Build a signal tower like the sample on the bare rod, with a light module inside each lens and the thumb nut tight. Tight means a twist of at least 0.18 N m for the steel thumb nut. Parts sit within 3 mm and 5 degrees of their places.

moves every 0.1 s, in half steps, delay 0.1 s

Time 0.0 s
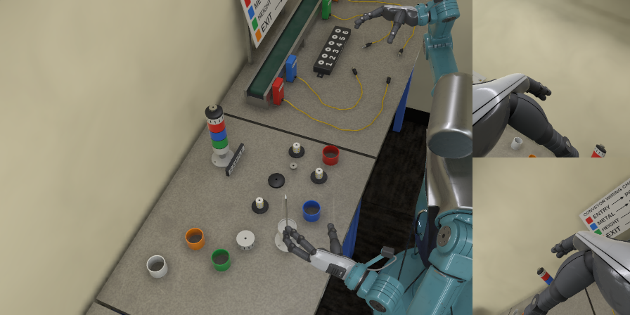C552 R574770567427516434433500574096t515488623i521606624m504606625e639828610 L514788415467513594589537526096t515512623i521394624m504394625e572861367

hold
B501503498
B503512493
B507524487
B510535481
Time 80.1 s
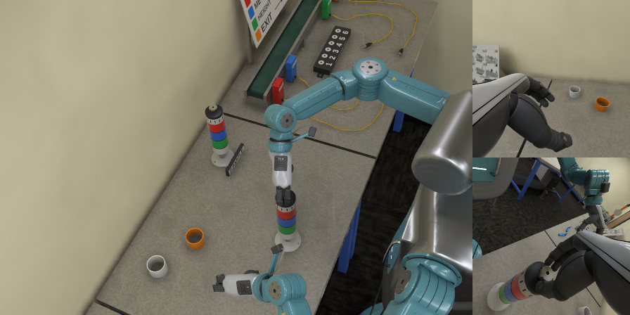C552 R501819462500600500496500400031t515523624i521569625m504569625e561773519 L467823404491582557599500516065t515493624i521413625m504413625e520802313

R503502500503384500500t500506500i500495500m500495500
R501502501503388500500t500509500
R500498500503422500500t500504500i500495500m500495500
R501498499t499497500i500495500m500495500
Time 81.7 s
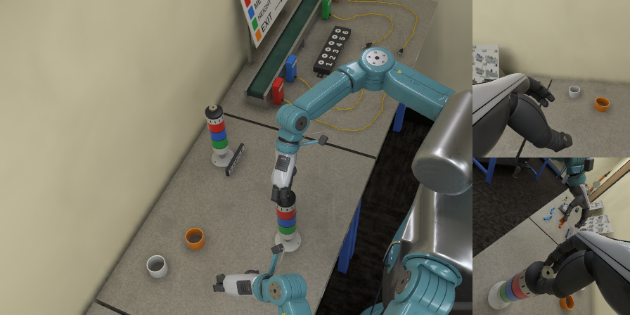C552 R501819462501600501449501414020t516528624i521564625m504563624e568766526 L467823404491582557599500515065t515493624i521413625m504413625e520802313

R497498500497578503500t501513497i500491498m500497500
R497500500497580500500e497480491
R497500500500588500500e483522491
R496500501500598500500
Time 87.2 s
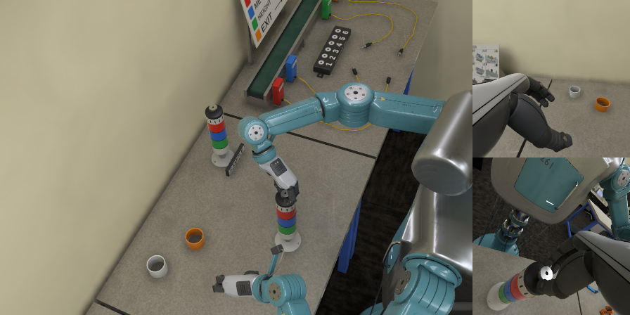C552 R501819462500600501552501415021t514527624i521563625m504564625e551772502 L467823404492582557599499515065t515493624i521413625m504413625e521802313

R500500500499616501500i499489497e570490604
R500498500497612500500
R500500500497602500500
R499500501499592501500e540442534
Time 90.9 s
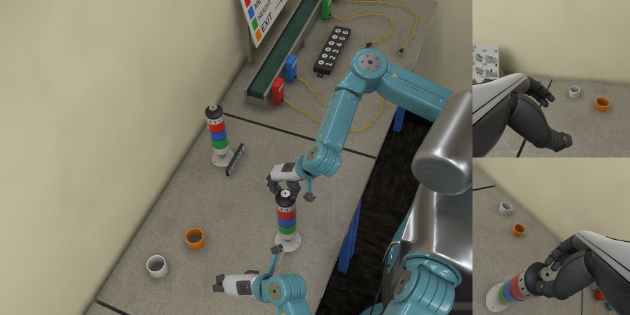C552 R501819462500600500408500540031t515524625i521570626m504570625e559757513 L467823404492582557599500515065t515493624i521413625m504413625e521802313

R499500499499396499500
R499500499499404499500e538506541 Le500502500
R500500500497410500500
R499498501497416500500
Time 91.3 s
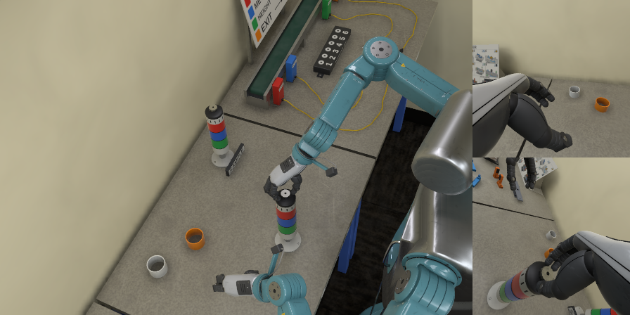C552 R501819462501600501406501466031t515524625i521570626m504570625e569759525 L467823404491582557599500515065t515493624i521413625m504413625e521802313

R497500500497418500500
R497502500500418500500e492530497
R500500500500416500500
R501500499500414500500
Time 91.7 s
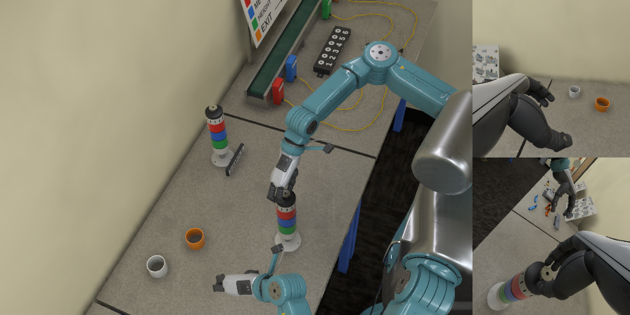C552 R501819462500600501442501419031t515524625i521570626m504570625e570765527 L467823404491582557599500515065t515493624i521413625m504413625e520802313

R501502499500404500500
R500500500500392500500e441526429
R501500499500386500500
R501500499500384500500t500503500i500497500m500498500
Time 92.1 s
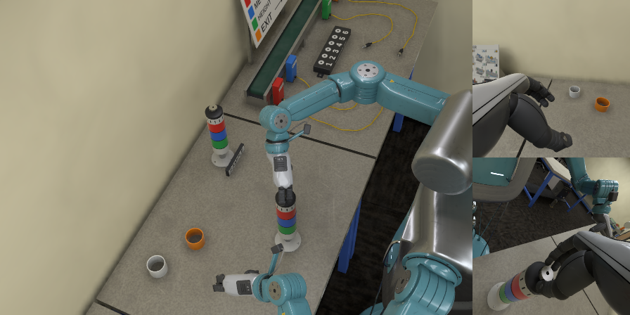C552 R501819462500600500511500401031t515524625i521570626m504570625e561773518 L467823404491582557599500516065t515493624i521413625m504413625e521802313

R503502500503384500500t500506500i500494500m500495500
R501500501503392500500
R500498500503432500500t500501500i500494500m500495500
R501498499t500499500i500496500m500495500
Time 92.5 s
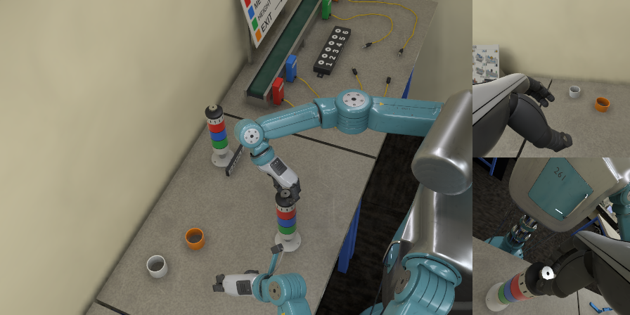C552 R501819462500600498578499437023t516526625i521565626m504565625e548773492 L467823404491582557599500516065t515493624i521413625m504413625e520802313

Rt499507498i500497499m500500499
R499500501504506502500t500513497i500496498m500500499
R497500500503546500500t501517496i499493498m500499499e515498560
R499500499503588500500i499493497
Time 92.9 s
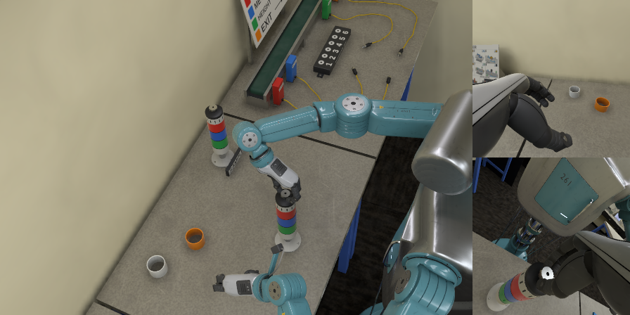C552 R501819462500600500577500436021t516527625i522563625m504563624e547772488 L467823404491582557599500515065t515493624i521413625m504413625e521802313

R500500500500610500500i499491497
R499500499499614501500m500498499e565502622
R497498497499616501500
R497498500499614501500e562476584
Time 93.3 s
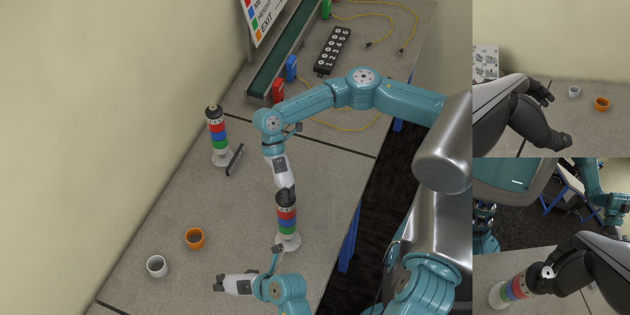C552 R501819462500600502509502400019t515529624i521563625m504563624e557773513 L467823404491582557599500515065t515493624i521413625m504413625e520802313

R497498500496604501500e555458561
R497500500496594501500
R497500500499586501500e528430515 Le501500499
R497498500499580501500
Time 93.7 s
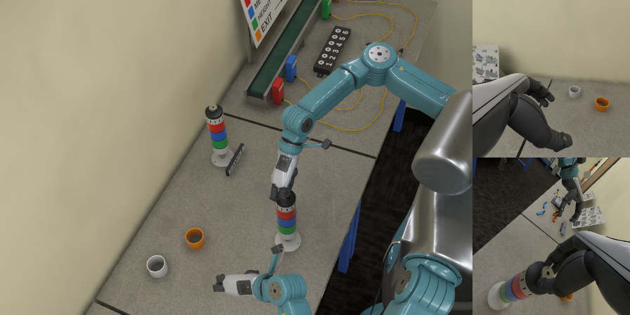C552 R501819462500600501439501421019t515529625i521563625m504562624e569765526 L467823404491582557599500515065t515493624i521413625m504413625e520802313

R497498500497578500500e505448490
R497500500499580499500e495488491
R496500501500588500500e481516485
R497498503500596503500 Le497498500
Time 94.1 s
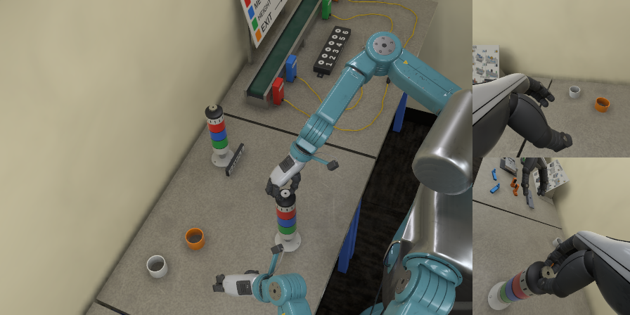C552 R501819462501600500406501467019t515529624i521563625m504563624e570755525 L467823404491582557599500515065t515493624i521413625m504413625e521802313

R497498503500604503500e458498452
R497500503500610500500
R497500503500614500500e443496419
R498500504500616500500t503514496
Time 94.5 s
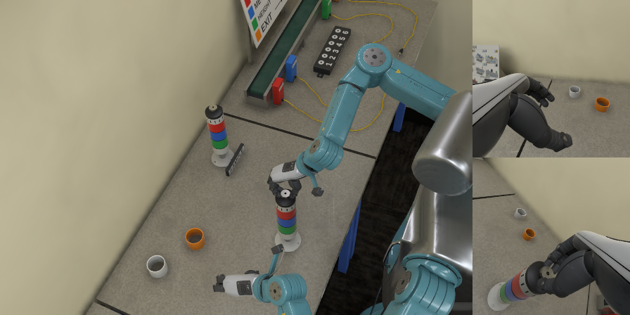C552 R501819462500600499409501541019t515529625i521563625m504562624e562756517 L467823404491582557599500516065t515493624i521413625m504413625e520802313

R498498504501616501500
R498498504500616500500
R501500504501616499500e463542420
R503500503501608499500t502511497i499494498
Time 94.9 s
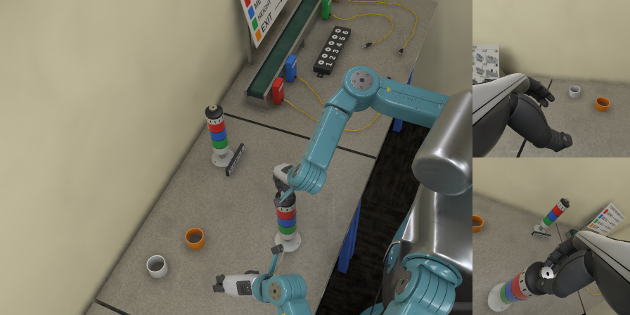C552 R501819463499600499470501596019t515528625i521562625m504562624e552759499 L467823404491582557599500516065t515493624i521413625m504413625e520801313

R503500503501568499500t501504499i500498500m500499500e486518456
R501500501500526500500t500499500i500501500m500501500
Rt500499500i500501500m500502500
R501500501499500499500t500499500i500502500m500503500
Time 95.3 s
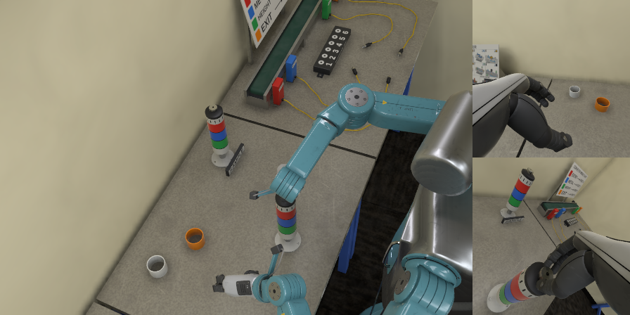C552 R501819463499600500511500599022t515526625i521563625m504562624e548764489 L467823404491582557599500515065t515493624i521413625m504413625e520802313

Rt500499500i500503500m500503500
Rt500497500i500504500m500504500
R500500500
hold
